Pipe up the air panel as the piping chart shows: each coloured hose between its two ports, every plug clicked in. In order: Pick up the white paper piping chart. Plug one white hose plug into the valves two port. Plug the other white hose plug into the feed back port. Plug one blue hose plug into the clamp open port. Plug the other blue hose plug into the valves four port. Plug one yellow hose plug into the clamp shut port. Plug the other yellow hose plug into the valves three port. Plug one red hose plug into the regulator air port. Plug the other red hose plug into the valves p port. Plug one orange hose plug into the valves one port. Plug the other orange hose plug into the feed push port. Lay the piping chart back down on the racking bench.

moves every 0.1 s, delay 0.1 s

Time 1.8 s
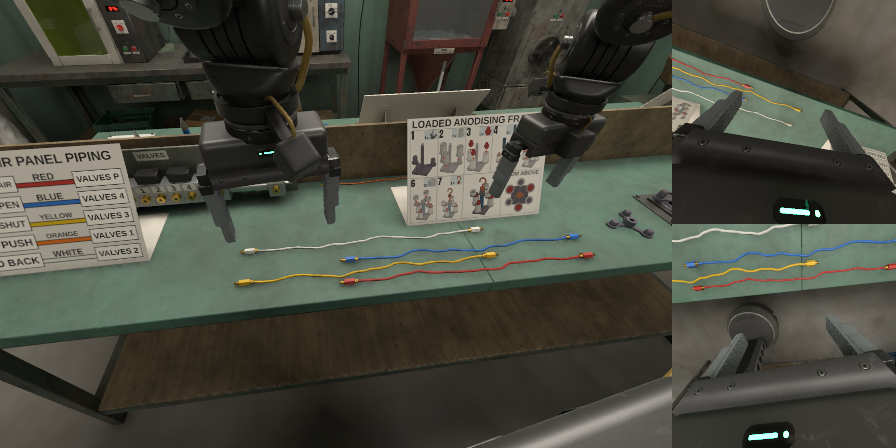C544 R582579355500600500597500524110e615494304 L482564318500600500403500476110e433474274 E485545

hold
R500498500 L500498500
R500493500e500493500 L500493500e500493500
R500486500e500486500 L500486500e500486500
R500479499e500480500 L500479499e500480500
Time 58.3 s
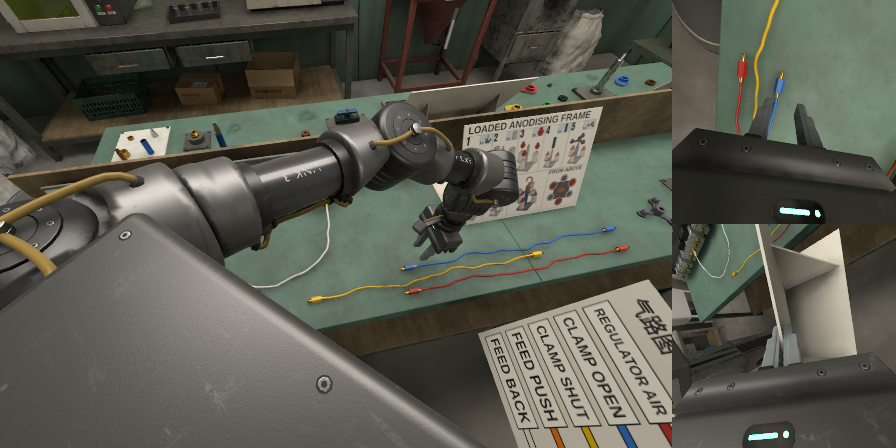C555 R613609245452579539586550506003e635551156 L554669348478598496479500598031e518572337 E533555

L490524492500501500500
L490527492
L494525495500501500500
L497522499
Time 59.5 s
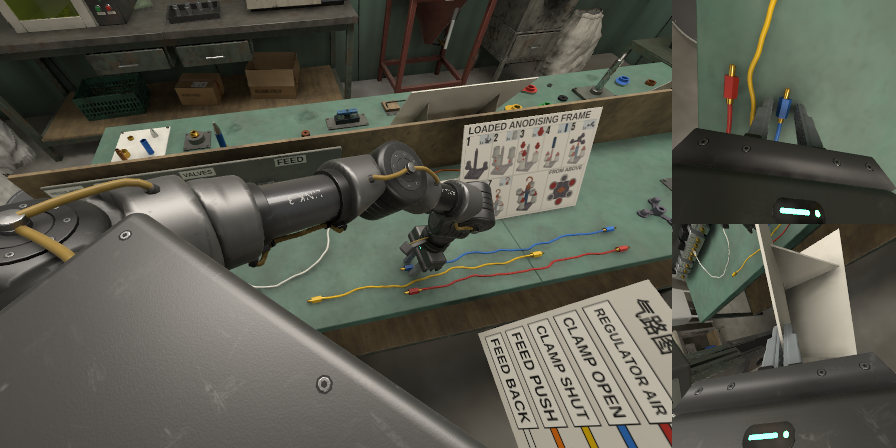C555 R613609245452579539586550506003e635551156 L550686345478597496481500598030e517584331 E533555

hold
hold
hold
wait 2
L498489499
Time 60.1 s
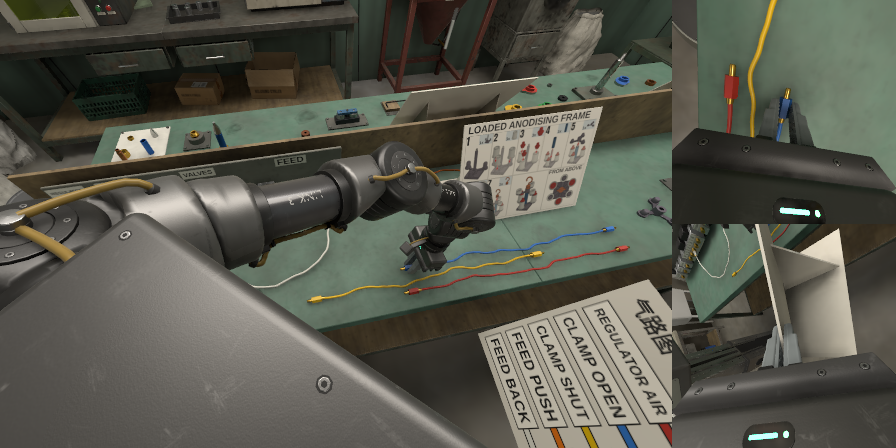C555 R613609245452579539586550506003e635551156 L550686345478597496481500598015e517584331 E533555

L494477499
L484470498499501500500
L471472496498502500500e469473541
L456481493497502500500e458479543
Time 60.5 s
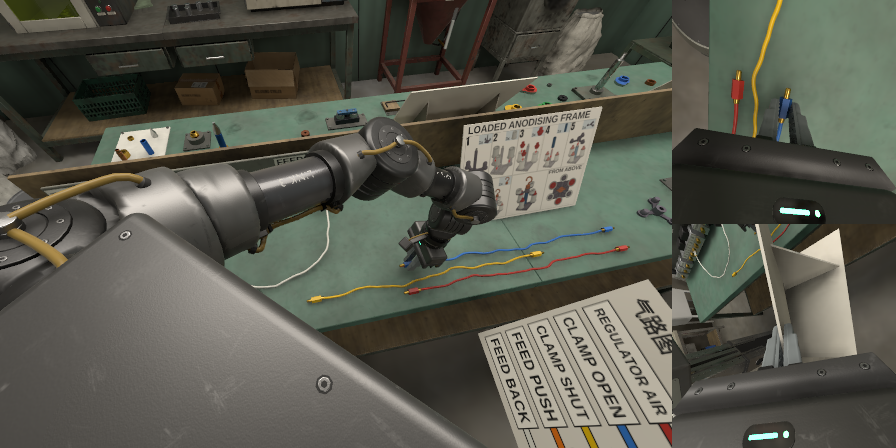C555 R613609245452578539586550506003e635551156 L546677344478597496482500598015e509574345 E533555

L445490490497502500500
L438496489496503500500
L435498489496503500500
L434500489496503500500
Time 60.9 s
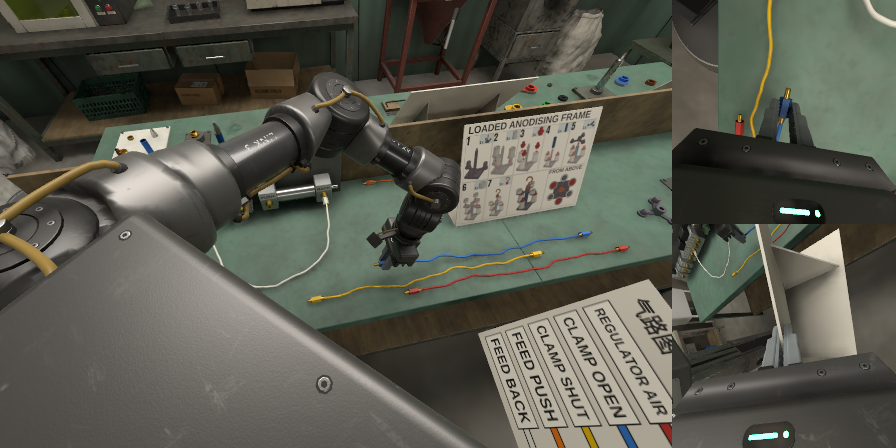C555 R613609245452578539586550506003e635551156 L524672341479597494486504599015e488571360 E533555

L435500489496503500500e447499521
L435499489496503500500e448498517
L435499489497503500500e447500513
L436499489497503500500e445500510
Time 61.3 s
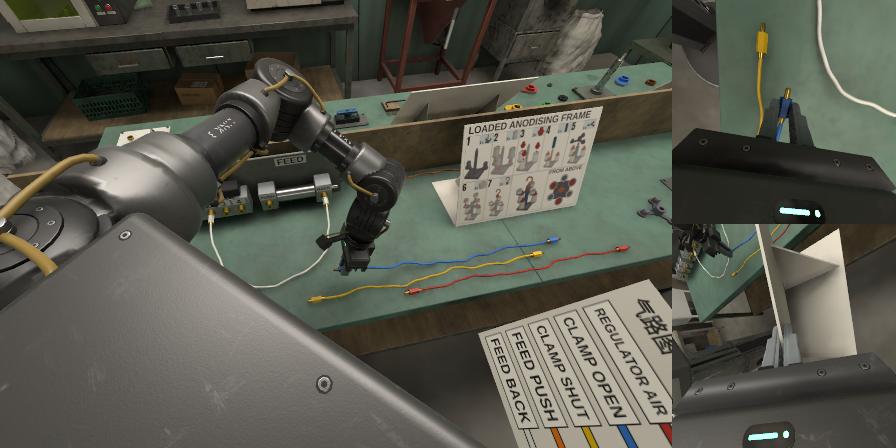C555 R613609245452579539586550506003e635551156 L497672337479597490490508599015e465571368 E533555

L434499489497504501500e445499507
L436499489496504501500e443499504
L436499488496503500500e441498500
L436499488497503500500
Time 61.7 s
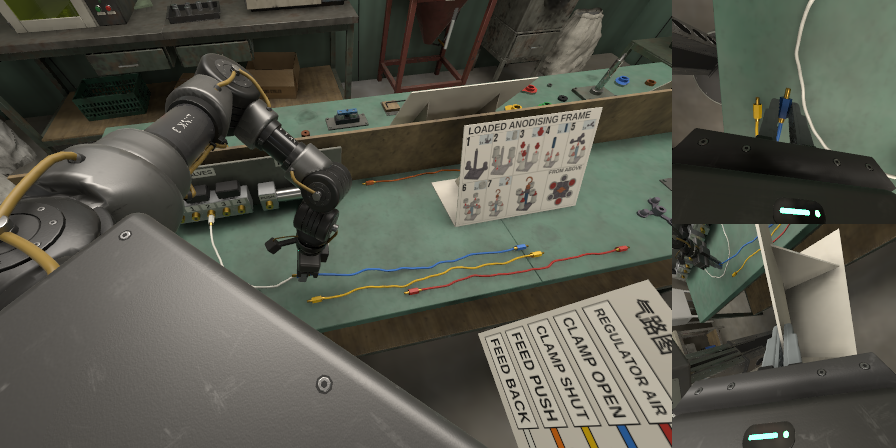C555 R613609245452579539586550506003e635551156 L471672333478597487496513599015e442571370 E533555

L435499489497503500500
L436499491497504500500e431501483
L436498493498506501500e430499479
L435498497499510501500
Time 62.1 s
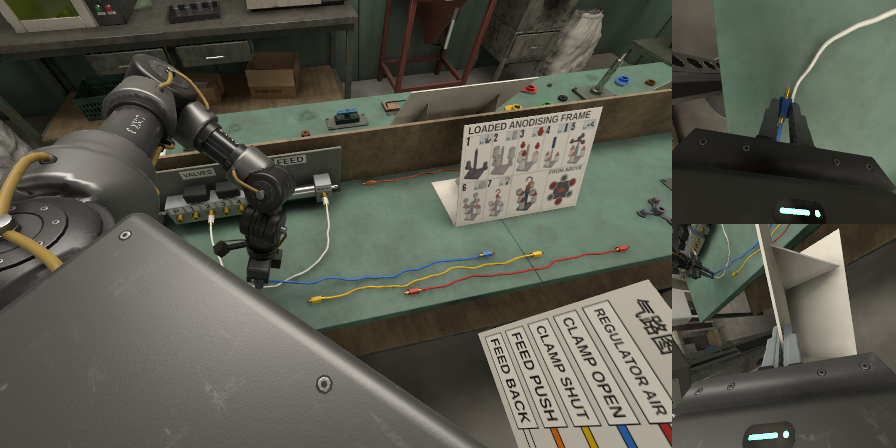C555 R613609245452579539586550506003e635551156 L444672329477596484501517599015e413570364 E533555

L436497502499513500500
L437496508500517500500e434486463
L437495513502522500500
L439494520503527499500
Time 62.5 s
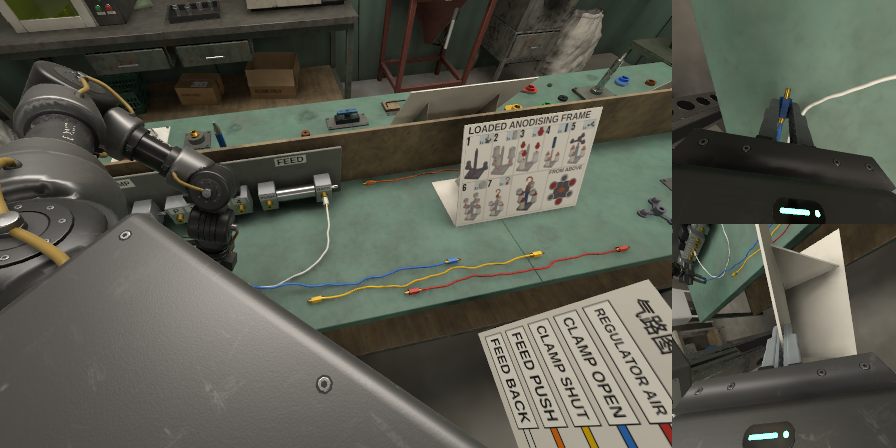C555 R613609245452579539586550506003e635551156 L418670331475596488521517596015e386565350 E533555

L443494526504531499500
L447494531505533498500
L451493533505534497500
L452493534504535496500
